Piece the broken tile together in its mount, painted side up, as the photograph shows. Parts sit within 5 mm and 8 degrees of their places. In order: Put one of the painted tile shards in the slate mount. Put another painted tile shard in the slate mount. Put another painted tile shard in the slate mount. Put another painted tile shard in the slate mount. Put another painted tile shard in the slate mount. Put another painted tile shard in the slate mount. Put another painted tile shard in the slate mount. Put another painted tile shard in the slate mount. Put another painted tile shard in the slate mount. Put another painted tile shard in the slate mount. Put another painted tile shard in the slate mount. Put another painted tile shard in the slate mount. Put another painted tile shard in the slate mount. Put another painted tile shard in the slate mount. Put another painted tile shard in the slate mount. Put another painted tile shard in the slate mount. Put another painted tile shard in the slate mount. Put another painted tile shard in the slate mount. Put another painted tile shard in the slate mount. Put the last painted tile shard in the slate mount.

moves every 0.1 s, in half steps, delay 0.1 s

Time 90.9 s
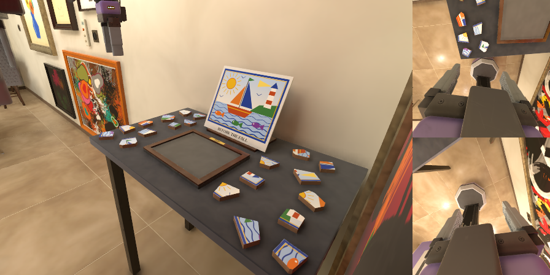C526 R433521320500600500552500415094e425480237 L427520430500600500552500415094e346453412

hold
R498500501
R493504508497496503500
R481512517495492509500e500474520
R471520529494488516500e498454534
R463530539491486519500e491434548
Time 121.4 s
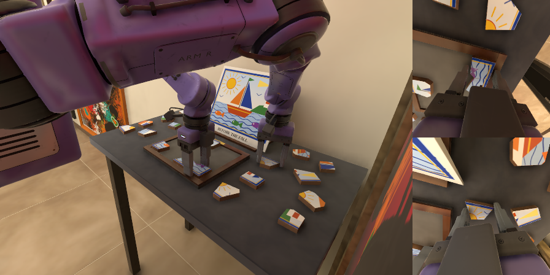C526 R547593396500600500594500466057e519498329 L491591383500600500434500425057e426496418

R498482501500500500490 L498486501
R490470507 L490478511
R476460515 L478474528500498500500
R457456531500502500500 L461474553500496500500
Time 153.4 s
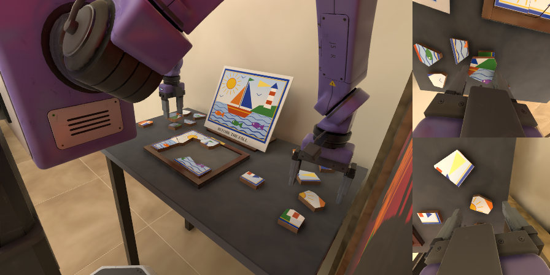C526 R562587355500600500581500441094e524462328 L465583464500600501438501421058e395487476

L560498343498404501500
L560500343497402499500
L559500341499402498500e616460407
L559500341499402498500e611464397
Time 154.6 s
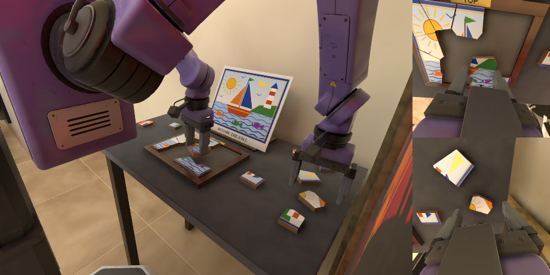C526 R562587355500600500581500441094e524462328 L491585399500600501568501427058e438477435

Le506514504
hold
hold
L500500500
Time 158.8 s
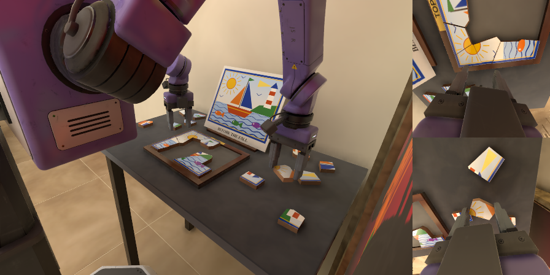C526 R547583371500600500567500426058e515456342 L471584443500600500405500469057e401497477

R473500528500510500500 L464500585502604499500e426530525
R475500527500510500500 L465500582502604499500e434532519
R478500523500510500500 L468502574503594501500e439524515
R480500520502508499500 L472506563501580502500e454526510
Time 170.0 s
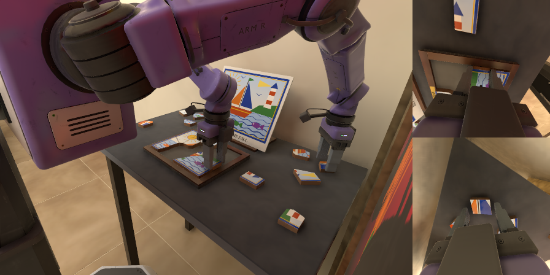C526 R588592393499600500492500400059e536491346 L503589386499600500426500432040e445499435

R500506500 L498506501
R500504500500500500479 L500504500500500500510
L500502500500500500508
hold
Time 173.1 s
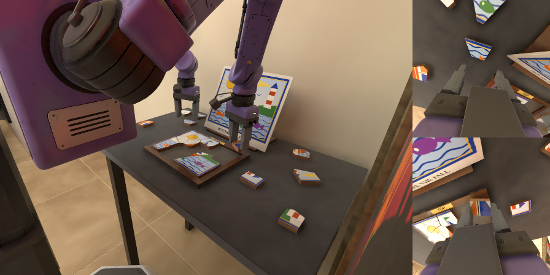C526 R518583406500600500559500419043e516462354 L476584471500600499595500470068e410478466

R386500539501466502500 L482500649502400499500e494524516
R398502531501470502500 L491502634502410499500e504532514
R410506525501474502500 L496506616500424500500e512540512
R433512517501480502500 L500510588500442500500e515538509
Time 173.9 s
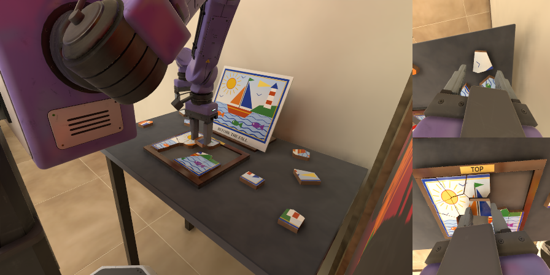C526 R492585414500600500579500438043e507463366 L474587505500600500588501547068e411488470

hold
hold
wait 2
R499504498 L502504499
R499508498 L502508499
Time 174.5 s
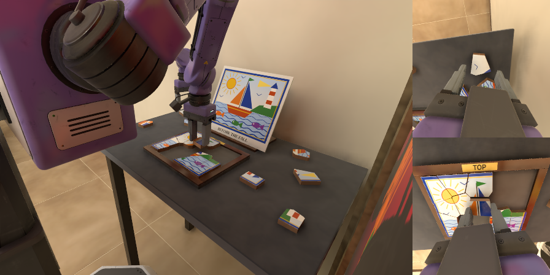C526 R492586414500600500579500438043e507463366 L474587506500600500588500548068e412488470

R498514496 L502514499
R499516498 L502516499
R498514501 L500520500
R499510503 L500520500
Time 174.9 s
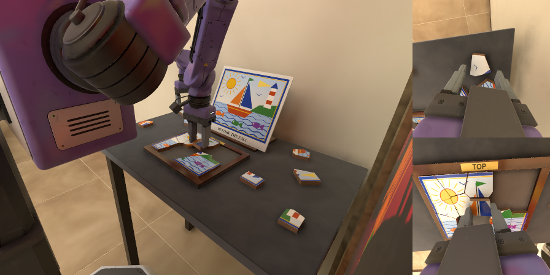C526 R492588414500600500579500438043e506464368 L474589506500600500588500548068e413490470

L500518500
R499504503 L500514500
R499504503 L500512500
R498506501 L500510500
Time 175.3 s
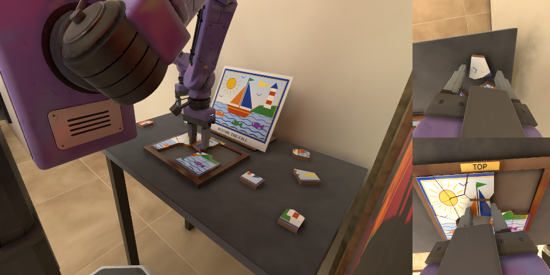C526 R491589414500600500579500438043e506465369 L474592506500600500588500548068e413491470

R500504500 L500508500
R500504500500500500510 L500506500501500502479
R500502500500500500508
hold
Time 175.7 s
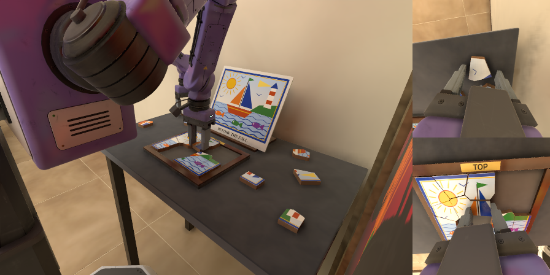C526 R491590414500600500579500438053e506465369 L474593506500600500588500548051e414492470

hold
R500498500 L499498498
R500492500 L499492498500500500493
R502486499 L499482498500500500504
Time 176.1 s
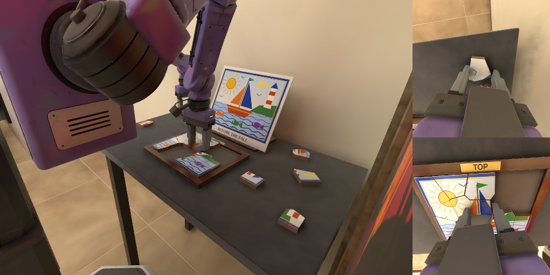C526 R491590414500600500579500438051e506465369 L474593505499600500588500548051e414492469

R509480496500508500500 L499468487500508500500
R518478492500516500500e513488476 L497460475500520500500
R533480485500530500500 L496456453500540500500
R547482478500544500518 L496456434500558500500e471452498
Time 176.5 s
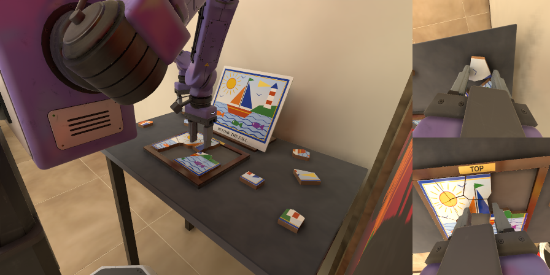C526 R494586413500600500574500432051e507463366 L474588502500600501592500540051e412486469

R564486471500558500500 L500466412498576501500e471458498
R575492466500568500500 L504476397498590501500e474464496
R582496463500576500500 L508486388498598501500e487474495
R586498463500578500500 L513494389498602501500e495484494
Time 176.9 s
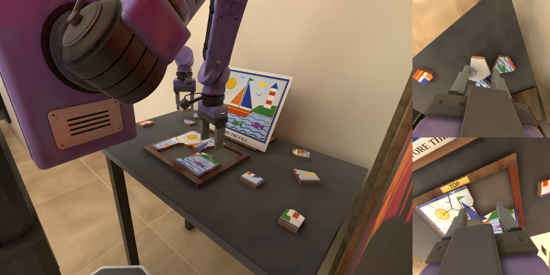C526 R505585408500600500546500411069e509461361 L474583487500600500600500494051e408480468

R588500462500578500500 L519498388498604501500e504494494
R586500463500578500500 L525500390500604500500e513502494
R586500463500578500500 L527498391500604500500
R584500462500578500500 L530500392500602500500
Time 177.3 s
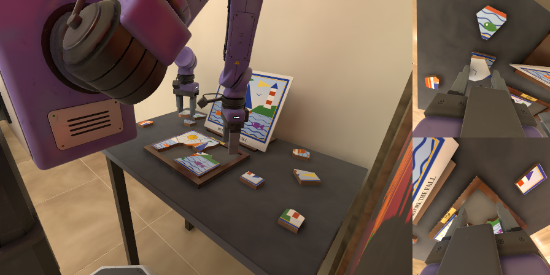C526 R519585402499600500502500400069e512460356 L478583469500600501579501439052e409479467

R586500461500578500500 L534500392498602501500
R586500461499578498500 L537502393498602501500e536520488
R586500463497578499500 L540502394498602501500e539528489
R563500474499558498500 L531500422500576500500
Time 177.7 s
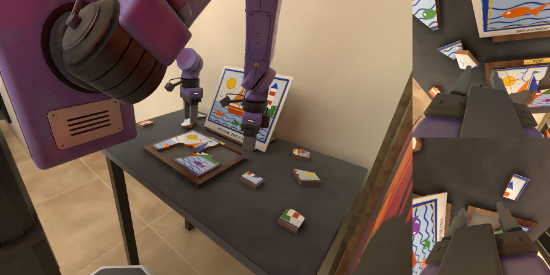C526 R533585396500600500459500409069e514460354 L484583451499600500532501405045e415482465

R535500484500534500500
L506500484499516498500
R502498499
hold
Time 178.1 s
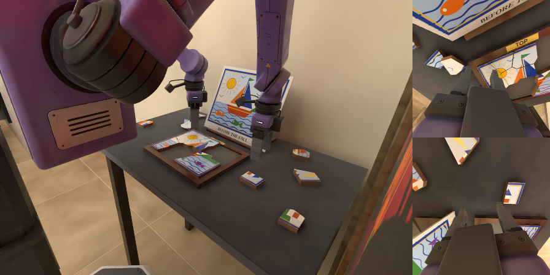C526 R538585394500600500446500416069e515460353 L486583446500600500514500401045e417483464

hold
R502500499500502500500 L500500500500502500529
R509500496500508500500 L498500505504508500500
R520500491500518500500 L493502514509518500500
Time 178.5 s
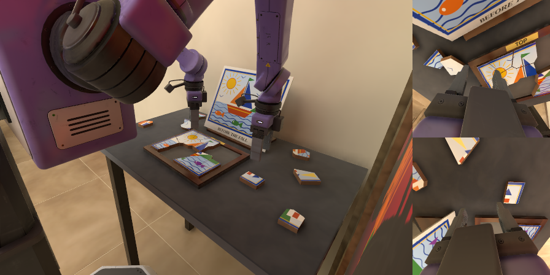C526 R538585394500600500445500417069e515460353 L486583446500600501512501401074e417483464

R536500483500532500500 L489504529515534500500
R553500476500548500500 L483506541521548497500
R569500468500564500500 L478506554528564494500e470492516
R582500463500576500500 L474506563533572490500e458494524
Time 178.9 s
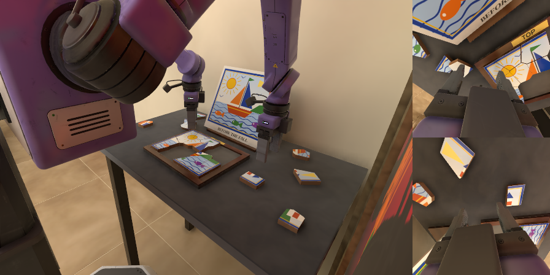C526 R546585391499600500427500432069e516461352 L483584452503599511489511401074e415482465

R589500459500582500500 L473504561532572488500
R592500460499584498500 L478504554527564488500
R584502462499576498500 L483506541520550491500
R573506467499566498500 L489508529514536492500
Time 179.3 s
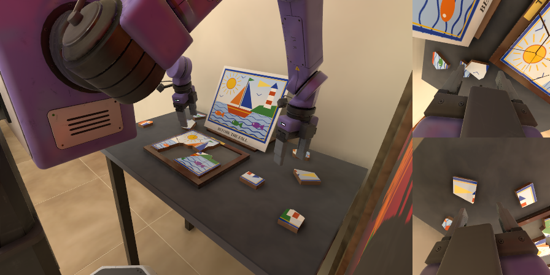C526 R560585385500600500404500472069e520464351 L480585461516596523455528415074e407481469

R555508475500550500500e519522498 L493510519508522494500
R540512482500536500500e516520497 L496508511505512496500
R524510489500522500500e513514499 L498512505
R515508493499512498500e507510501 L500516504
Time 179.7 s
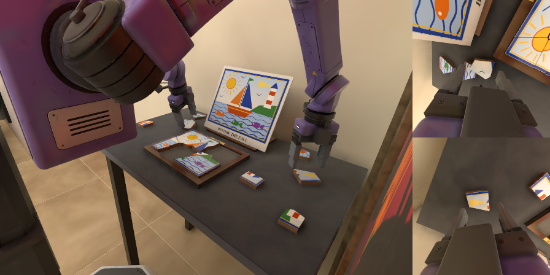C526 R568586381499600500400499496069e522468351 L479586463521594525447533421074e405482471

R505506498499506498500 L502522505
L503522507
L505520506
R500500500 L504516505
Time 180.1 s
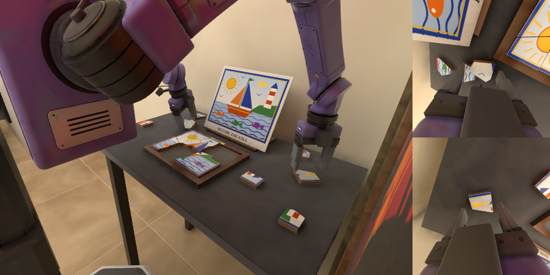C526 R569587381500600500400500499069e523468351 L479590464521594525447533421074e406484471

L503512503
L501506502500500500478
hold
L500500500
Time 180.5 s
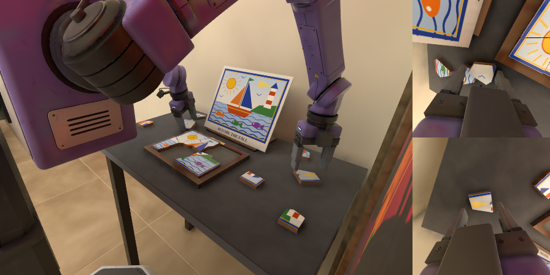C526 R569587381500600500400500499069e523468351 L480591465521595525447532421057e407485471

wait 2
L500490500500500500493e495500502
L500480500e490494502
L500466500e487484500
L499460498500502500500e484480499
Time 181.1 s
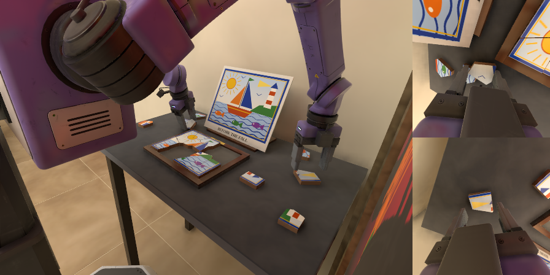C526 R569587381500600500400500499069e523468351 L480590465521595525447532421057e406484471

L503464488499510503500
L511474475497520503500
L519484454496538506500
L527490435493552508500
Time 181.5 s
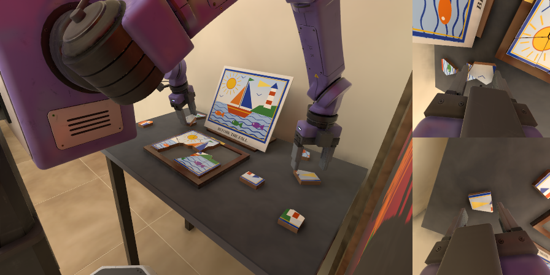C526 R569587381500600500400500499069e523468351 L481584462521595523442531425057e405482471

L534492412492570510500e522522499
L542494395491584515500e536534497
L546496384492592517500
L547498382493596519500
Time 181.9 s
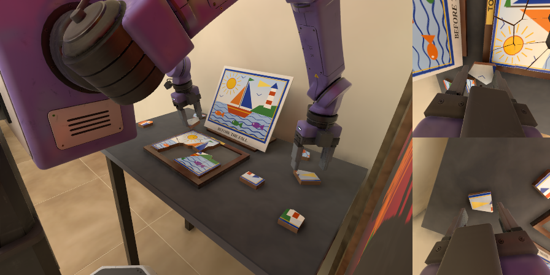C526 R569587381500600500400500499069e523468351 L486583448521597510415523452057e410486470

R500500500 L546498380496596520500
L546498380498596519500e577542461
L546498380502596519500e582544449
L547500382504594518500e583546440
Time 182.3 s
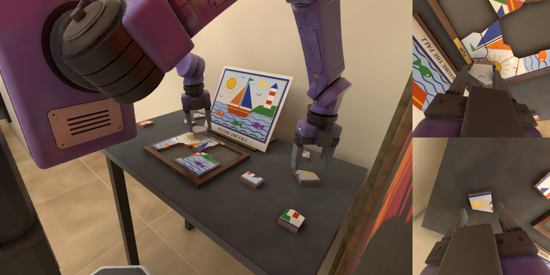C526 R569587381500600500400500499069e523468352 L494583429512599499401512503057e423493464

L541504393505586515500
L535508407506574513500
L527512428506556508500
L519514450504540505500
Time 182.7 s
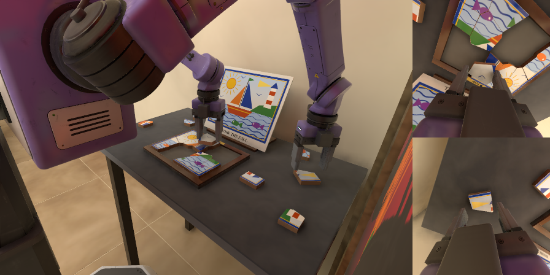C526 R569587381500600500400500499069e523468351 L501584412502600498413502549057e435499453

L513512470503524501500
L506510484501514502500
hold
L501504497500502500500
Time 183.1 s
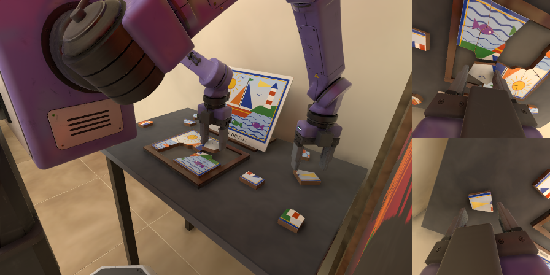C526 R569587381500600500400500499069e523468351 L503586407500600500421500561057e438501450

hold
L500500500
hold
hold
R500504500 L498502501500502500500
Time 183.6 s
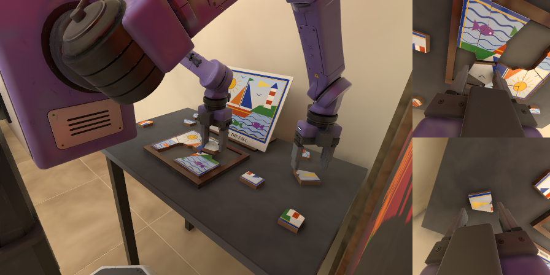C526 R569587381500600500400500499069e523468351 L503586406500600500421500561057e438501450

R498508501 L498504501
R498512501 L498510501
R498516501 L500512500
R498518501 L498512501
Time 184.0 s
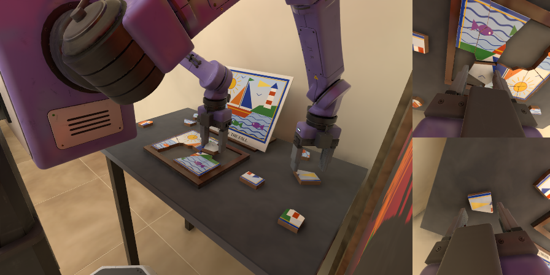C526 R569589381500600500400500499069e523469352 L503587407500600500421500562057e438502450

R498520501 L495508502
R498518501 L495506502
R498516501 L495504502
R500512500 L496506502
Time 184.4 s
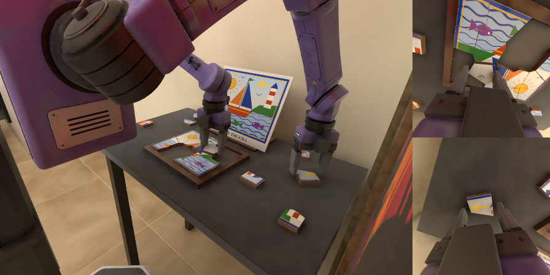C526 R568592381500600500400500499069e524471353 L503589407500600500421500562057e438502450

R500508500 L497508499
R500506500 Le499510503
R500504500501500502479 L500504500500500500510
L500502500500500500508
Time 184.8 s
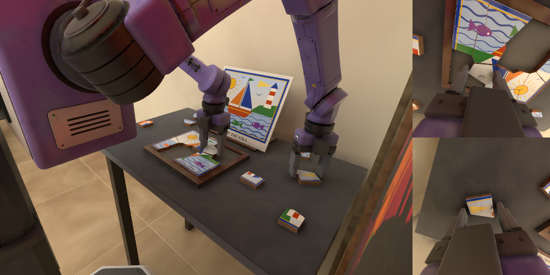C526 R568593381500600500400500499054e525472353 L502590407500600500421500562066e437503450

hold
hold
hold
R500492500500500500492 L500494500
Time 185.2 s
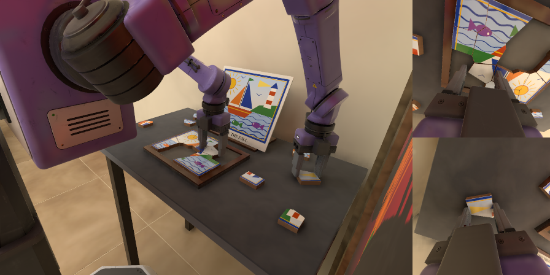C526 R569593381499600500400499499053e525472353 L502590407500600500421500562065e437503450

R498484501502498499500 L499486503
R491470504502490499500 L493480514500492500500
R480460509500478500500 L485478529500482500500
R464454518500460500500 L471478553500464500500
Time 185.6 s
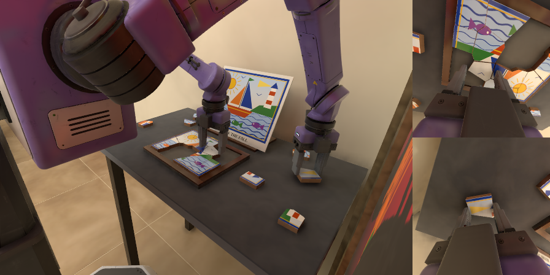C526 R567590381500600501400500494053e523469352 L502587409500600500419500559065e436501452

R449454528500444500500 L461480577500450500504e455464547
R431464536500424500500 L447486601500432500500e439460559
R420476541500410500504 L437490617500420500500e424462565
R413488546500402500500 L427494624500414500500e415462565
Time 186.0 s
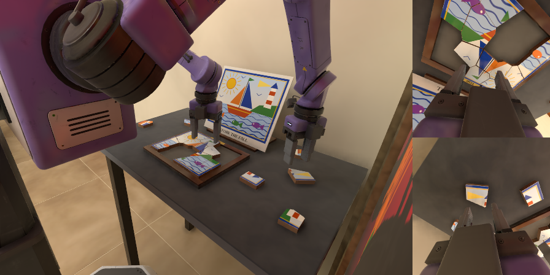C526 R558583387500600501410500457048e519463350 L494585423501600500404501529069e427495461

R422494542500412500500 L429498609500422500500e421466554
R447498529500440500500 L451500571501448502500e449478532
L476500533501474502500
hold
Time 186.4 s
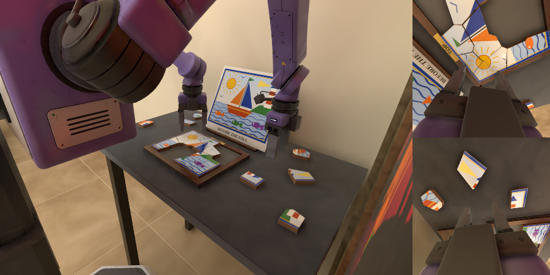C526 R547583392500600500433500426048e517461351 L485584437501600500400501494069e417491467

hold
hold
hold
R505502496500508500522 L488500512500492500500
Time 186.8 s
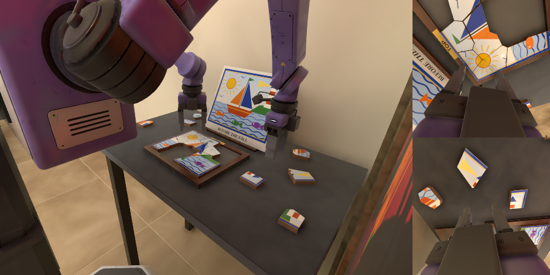C526 R548583392500600500434500425048e517461350 L485584437500600500400500494069e417491467

R516504491500520500500 L478500523500480500500
R528508480500538500500 L458500543500462500500
R539512475500554500500 L440500560500448500500e440480527
R553516467500570500500 L418500579500432500500e416476534
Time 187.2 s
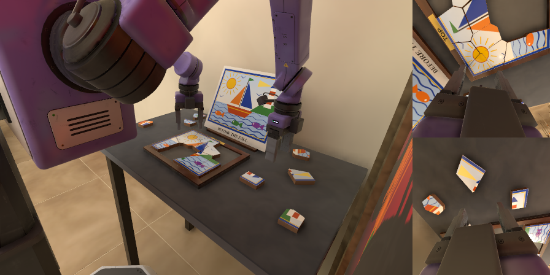C526 R551584389500600500422500437070e518462351 L479584443500600500403500477069e411488470

R560516464499580498500 L398500590500418500500e399472533
R560514462499580498500 L385500590498410501500e388470529
R554510464499572498500 L376500585498406501500e380470522
R542508472500556500500 L369500575498406501500e377474514
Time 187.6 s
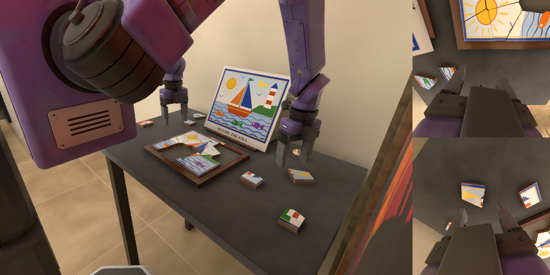C526 R561586384500600500403500477070e520465352 L462584457501600500425500434069e394483475

R530510480500540500500 L367500565501408502500e374480507
R517508490500524500500 L375502553501418502500e381486499
R510508493500514500500 L390506539501428502500
R505512496 L413510526499446503500
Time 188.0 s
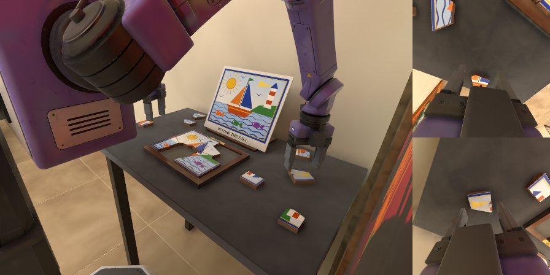C526 R565588381500600500400500495070e521467352 L441585467501600500464500407069e373481475

R501518497 L438512517501460502500
R500522500 L461512511501476502500
R500524500 L479510507501486502500
R500522500
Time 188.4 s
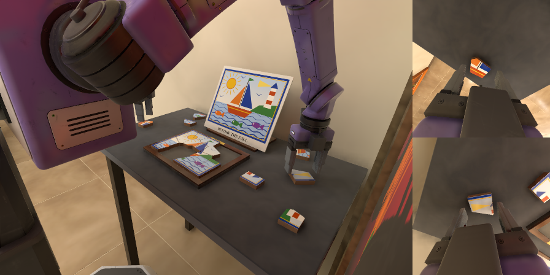C526 R565591381500600500400500496070e522469353 L433587469500600500482500402069e366481475

R500518500
R500512500 L498500501500500500500
R500508500500500500478
hold
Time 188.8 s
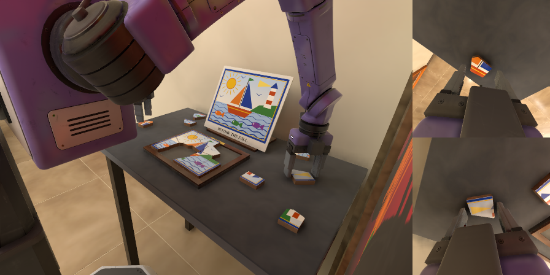C526 R565594381500600500400500496068e523471354 L433587469500600500482500402069e366481475

hold
hold
R500498500
R500490500499500498492
R500480500499498498500
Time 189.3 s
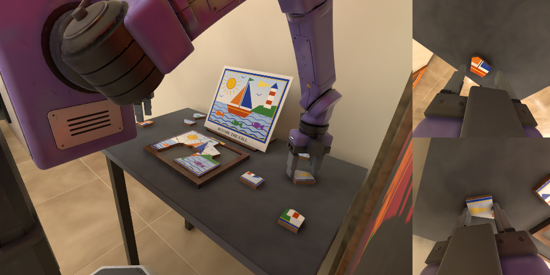C526 R565594381500600500400500496053e523471354 L433587469500600500482500402069e366481475

R493468503500490500500
R482460508500480500500
R466454518500462500500
R453454526500444500500
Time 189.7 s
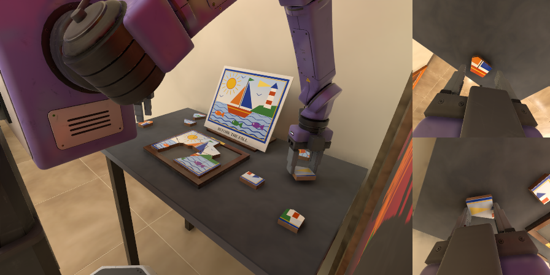C526 R563589382500600500401500489052e520466353 L433587469500600500482500402069e366481475

R437464535498424501500e478466486
R425474543498410501500
R418486546500402500500
R417494549501400502500
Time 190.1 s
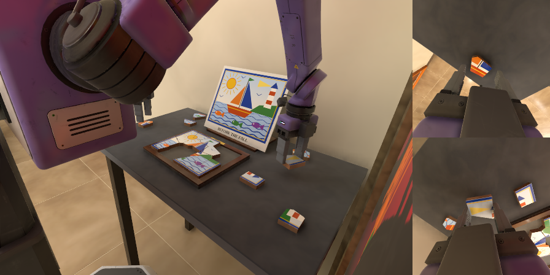C526 R553583388501600500414500449052e516461351 L433587469500600500482500402069e366481475

R416498547501400502500
R416500547501400502500
R416500547500398500500e496498506
R416500547500398500500e497502508
